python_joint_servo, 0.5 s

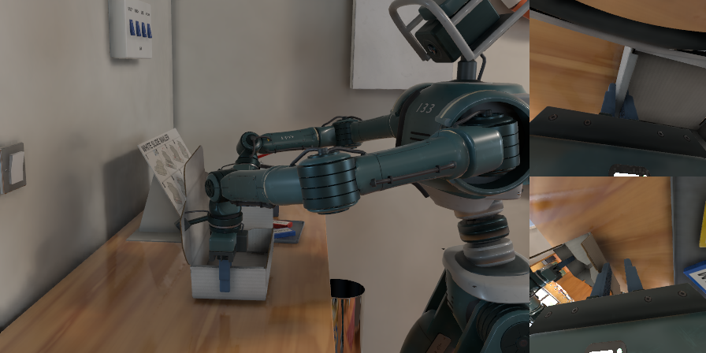R joints 66 57 -72 84 -67 71 -150, 505 -240 93, 2 62 -78, -21 -76 -61, 24. L joints 81 29 -96 83 -94 75 -127, 513 112 40, 1 -8 -100, -3 -100 8, 9. Torso joints 434. Base. Camera 387 1220 480, 4 -98 -19, -100 -5 1
right.servo_j([1.149, 0.994, -1.249, 1.462, -1.165, 1.237, -2.616])
right.gripper.move(0.024)
left.servo_j([1.421, 0.500, -1.671, 1.450, -1.638, 1.314, -2.215])
left.gripper.move(0.009)
torso.move(0.434)
base.move(0.000, 0.000, 0.000)

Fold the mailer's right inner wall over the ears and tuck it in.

right.servo_j([1.173, 0.909, -1.240, 1.539, -1.234, 1.201, -2.635])
right.gripper.move(0.052)
left.servo_j([1.431, 0.452, -1.702, 1.428, -1.670, 1.351, -2.175])
left.gripper.move(0.000)
